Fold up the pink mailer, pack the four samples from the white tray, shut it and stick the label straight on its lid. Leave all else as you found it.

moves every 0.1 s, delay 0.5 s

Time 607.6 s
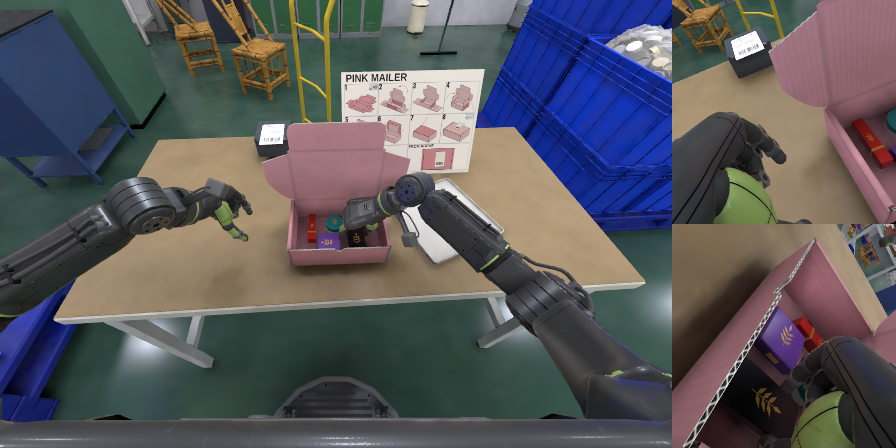C551 R517642358498597526400500494025t515519624i515573625m506545563r490542556l478541551e587601292 L452613343534594503507500400037t515489624i515417625m506456575r490460566l478461559e381580266 E500552

Rt500505499i500495499
Rt500499500i500501500
Rt500497500i500503500
Rt500496500i500504500
hold
Rt500499500m500499503r500499502l500499502
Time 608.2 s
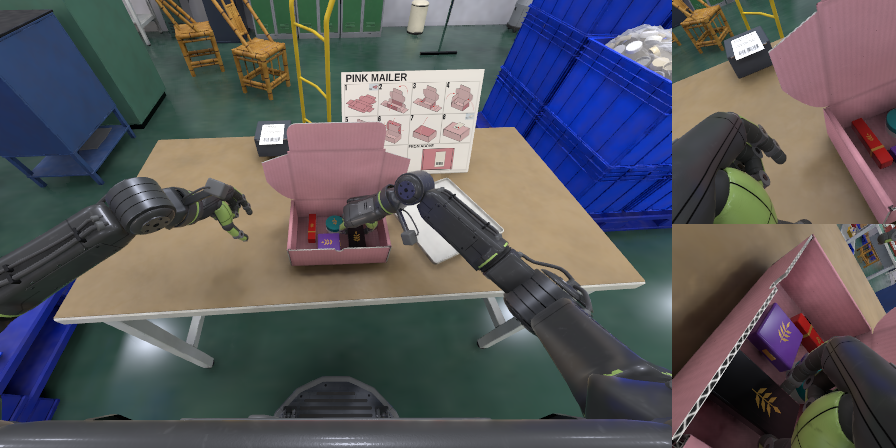C551 R517642359498597526400500494025t515519624i515573625m506545563r490542556l478541551e587601292 L452613343534594503507500400037t515489625i515417625m506456575r490460566l478461559e381580266 E500552

Rm500499506r500497503l501497503
Rm500499507r500498506l500499505
Ri501500500m500500506r500499504l500499503
Rm500500505r500500503l500500502
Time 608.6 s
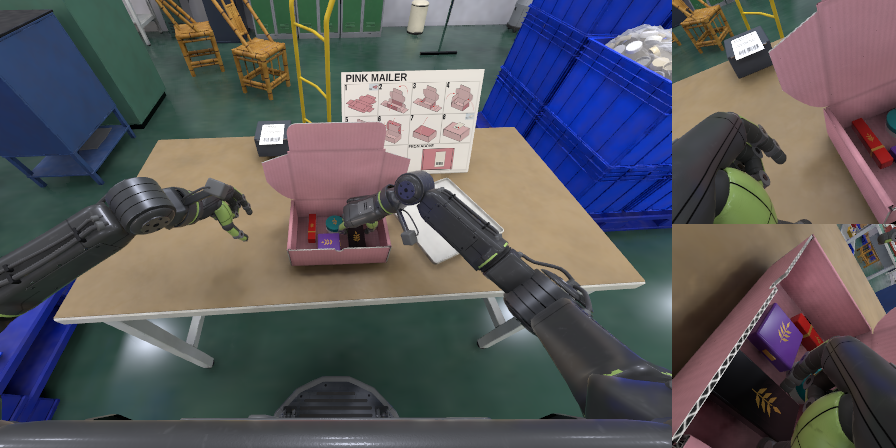C551 R517642359498597526400500494031t515515624i514577626m506545563r490542556l478541551e587601292 L452613343534594503507500400037t515489625i515417625m506456575r490460566l478461559e381580266 E500552

Rr500500502l501500502
Rm500500502r500500502
R501498499r500500502 L500499499500501500500t500501500i500499500
R501491499r500500502l500500502 L499499500502504501500
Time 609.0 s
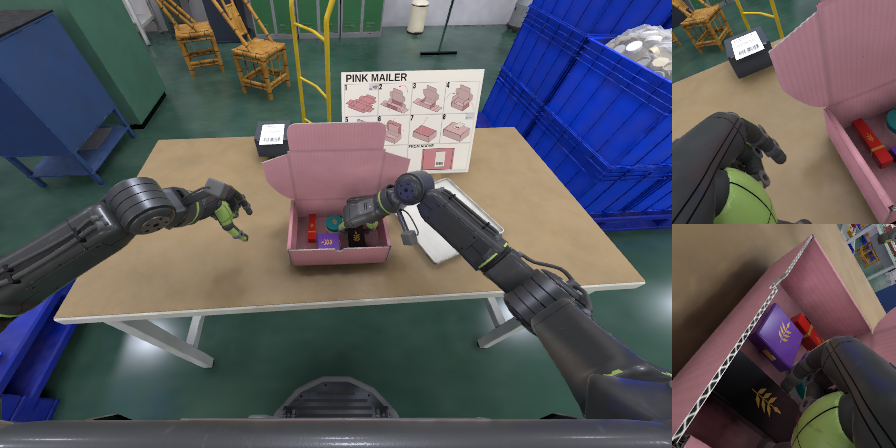C551 R517642359498597526400500494031t515515624i515578625m506543571r490540562l478539556e587601292 L452613343534594503507500400037t515489624i515417625m506456575r490460566l478461559e381580266 E500552

R501482499r500500502 L498499502504508502500t500503500i500497500
R500469499 L496499503505512502500
R500458499 L494499503506515502500t500504500i500496500
R500453498500503500500 L494499503506516503500
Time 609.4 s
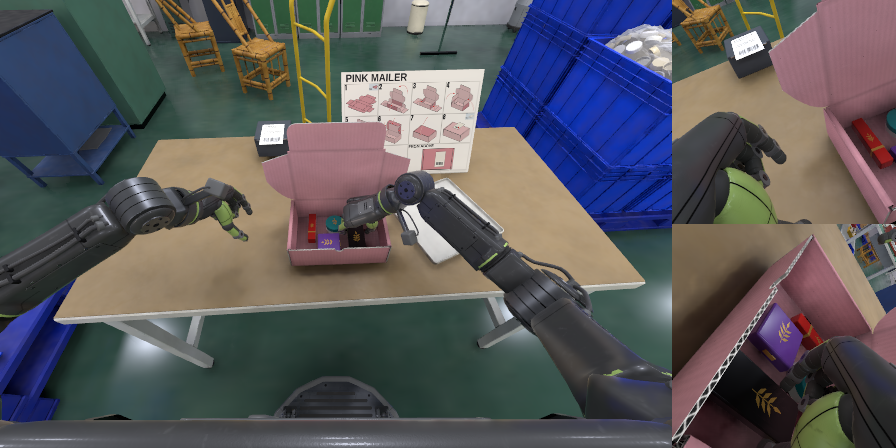C551 R517642358498597526400500494031t515515624i515578626m506543574r490540564l479539558e587601292 L452613343534594502506500400037t515489625i515417625m506456575r490460566l478461559e381580266 E500552

R500457496499506501500t501502500i500499500 L494499504506516503500t500505500i500496500
R500473494499511502500 L495498504507516503500t500503500i500497500
R500489491499516503500 L495498504507516503500t500504500i500496500
R500497490498518504500t500506499i500494499m500500499 L494499504507516503500t500503500i500497500e497493499
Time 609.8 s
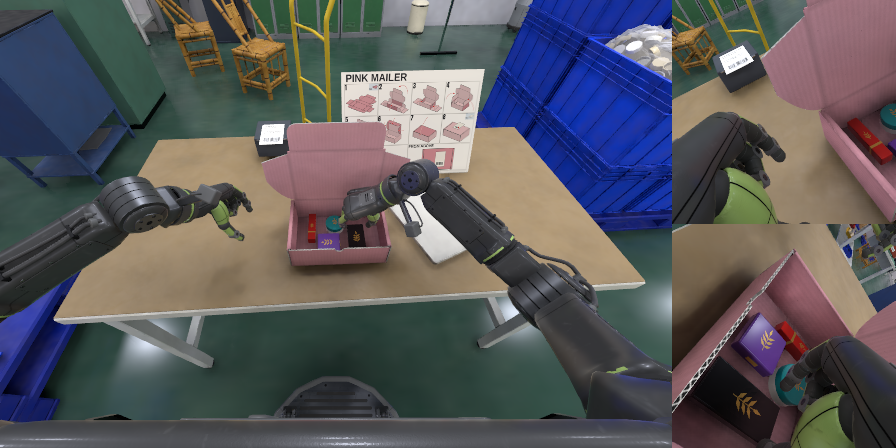C551 R517632359498597526400500494031t515515624i515578626m506543574r490540566l479539559e588599293 L451613344532595503492506400041t515492625i515415625m506456575r490460566l478461559e379579264 E500552

R499499490498519504500t500501500i500499500m500500501 L494499504507516502500t500504500i500496500e498494500
R499499490499519504500t500506499i500494499m500500499r500500499 L494499505507516502500t500503500i500497500e500497502
R499498490499518504500t500499500i499500500m500500501r500501500 L494500504507516503500t500505500i500496500
R499498490499518504500i500501500 L494499504507515503500t500503500i500497500
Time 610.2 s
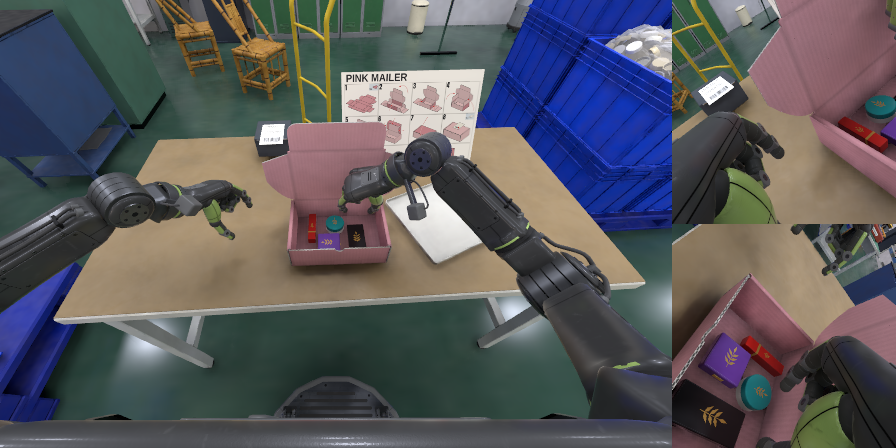C551 R517618357500597525400498507029t515516624i515578626m506543574r490540566l479539559e590594296 L448613346529596505468514406048t515496625i515410626m506456575r490460566l478461559e377575262 E500552

R499499490498518503500t500498501i500502501r500500501 L495498504507515503500t500504500i500496500
R499499490498518503500 L495499504507516503500
R499498490499519504500 L494499507507517503500t500504500i500497500
R499498490499519504500t500507499i500493499m500500499r500500499 L494500513506516503500
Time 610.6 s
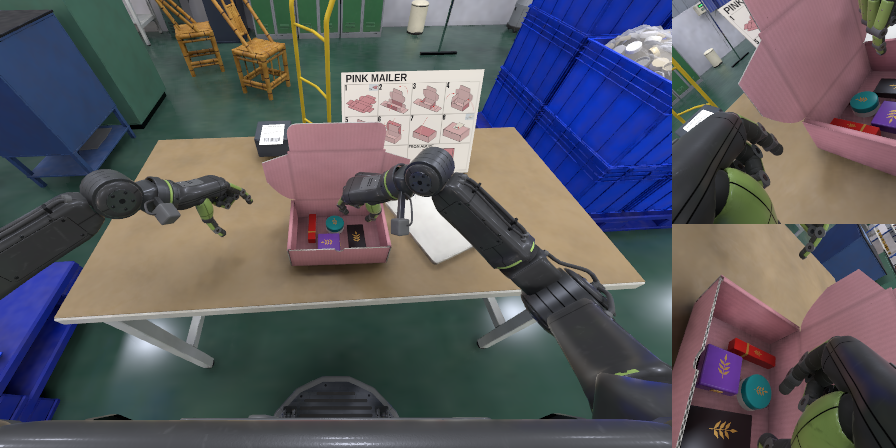C551 R516618353501597523407492535023t515520624i515573625m506543574r490540565l479539559e592598291 L445614349526596508445522419055t515501625i515406626m506456575r490460566l478461559e377573262 E500552

R499499490498518503500t500502500i500497500r500500499 L496500522506516502500
R499499491498518503500i500499500m500501500r499500500 L499501534505514500500
R499499491499518503500t500499500i500501500m500500501r500500501 L502501543503511499500
R499498490499518503500 L503501540502508499500
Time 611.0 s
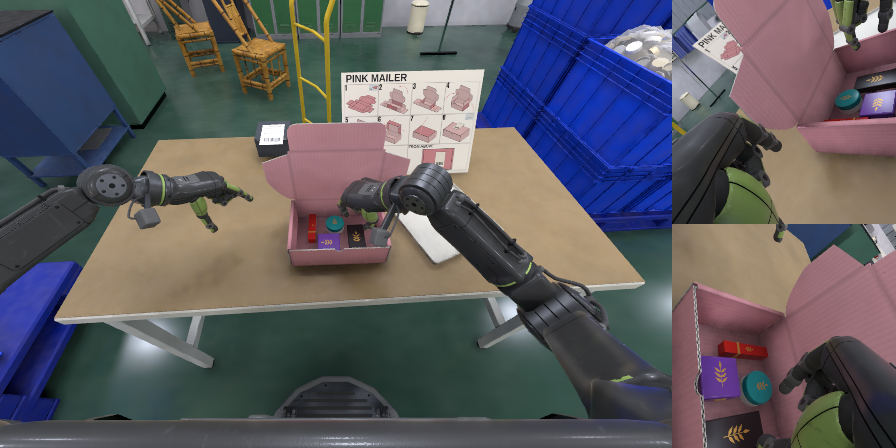C551 R515617348501598520423488563025t515519625i515575626m506543575r490540566l479539559e591604286 L441614352525596512425527439063t515506625i515400625m506456575r490460566l478461559e378575265 E500552

R499498490499518504500t500501500i500498500 L503500531501505500500
R499498489499518504500t500506499i500494499m500500499r500500499 L501499516501503500500
R499498489498518503500t500501500i499500500m500500499r500500499
R499499489498518503500t500507499i500493499m500500499 L500499498
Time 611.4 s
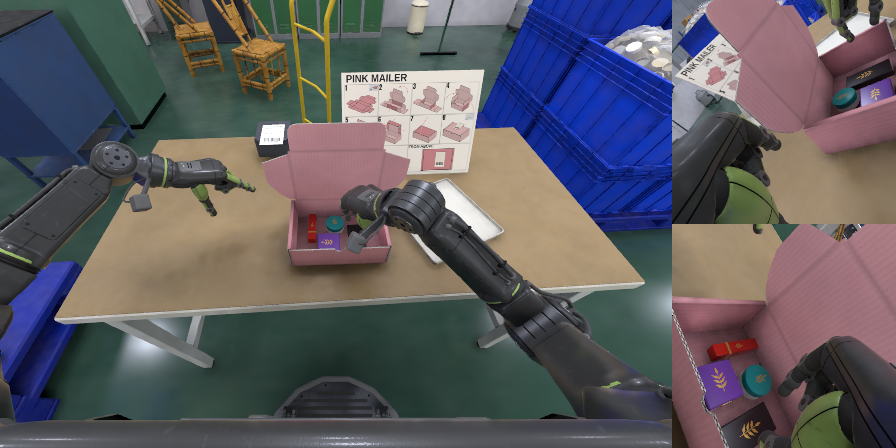C551 R514617345501598518441486580022t515521624i515572626m506544574r490540566l478539559e587608284 L440615364527596513415530457065t515508624i515399625m506456575r490460566l478461559e385580275 E500552

R499501490499518503500t500498500i500501500m500500501r500500501 L501499498500499501500
R499510492499516502500t500506499i501493499m500500499r500500499
R500521494499512502500t500501501i500499501m500500501r500500501e495508489 L501499500
R501527496499506501500t501510498i501490498m500500499r500500499
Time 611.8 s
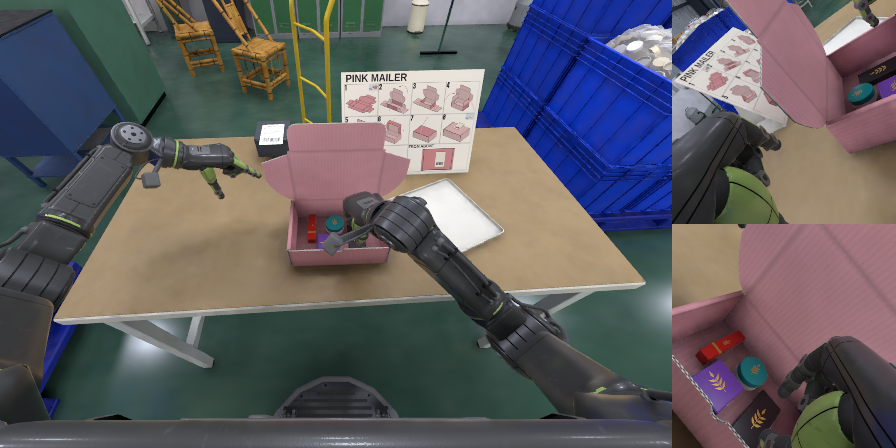C551 R513617340500599516466485593017t515524624i515569625m506543574r490540566l479539559e580613280 L441615374529595512412531464065t515508624i515399625m506456575r490460566l478461559e396581289 E500552

R501528498t500501501i500498501m500500501r500500501
R501522499500500500500t500506499i500493498m500501500r500500499
R501514499t501515495i502485494m500500497r500500497l500500498
R501510499t500501500i500498500m499500500r499500500l501500500
